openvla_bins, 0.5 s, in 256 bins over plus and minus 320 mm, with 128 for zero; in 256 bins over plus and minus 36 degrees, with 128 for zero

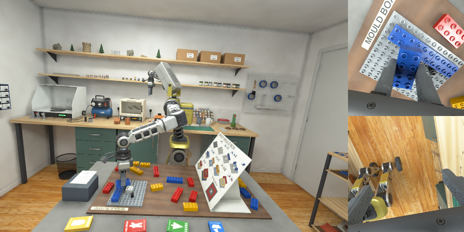R -251 -233 1669, -7 98 18, 2 -18 98, 110. L -247 314 761, -7 98 19, -39 -20 90, 30. Base. Camera 1379, 7 -98 -18

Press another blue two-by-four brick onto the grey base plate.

128 128 128 128 128 128 255 136 141 119 122 193 140 1 128 128 128
